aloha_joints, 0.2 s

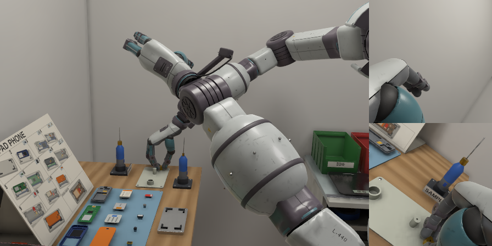R joints 91 61 -107 91 53 -30 45, 739 -392 27, 0 0 -100, 99 16 0, 6, tips 22 44 153, 34 70 155, 9 70 154. L joints 35 40 -11 125 77 -23 51, 633 106 515, 16 -99 0, -89 -14 -43, 119, tips 21 14 152, 30 -130 154, 6 -130 154. Torso joints 529. Base. Camera 423 1155 630, 14 -95 -27, -99 -15 2
[0.614, 0.692, -0.199, 2.187, 1.346, -0.398, 0.886, 1.00, 0.021, 0.014, 0.152, 0.030, -0.130, 0.154, 0.006, -0.130, 0.154, 1.595, 1.063, -1.866, 1.585, 0.929, -0.518, 0.781, 0.05, 0.022, 0.044, 0.153, 0.034, 0.070, 0.155, 0.009, 0.070, 0.154, 0.529, 0.000, 0.000, 0.000]

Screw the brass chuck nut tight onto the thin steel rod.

[0.609, 0.693, -0.200, 2.186, 1.350, -0.395, 0.881, 1.00, 0.021, 0.013, 0.152, 0.030, -0.130, 0.154, 0.006, -0.130, 0.154, 1.657, 1.080, -1.905, 1.608, 1.013, -0.514, 0.689, 0.00, 0.022, 0.051, 0.150, 0.033, 0.065, 0.153, 0.009, 0.066, 0.153, 0.530, 0.000, 0.000, 0.000]
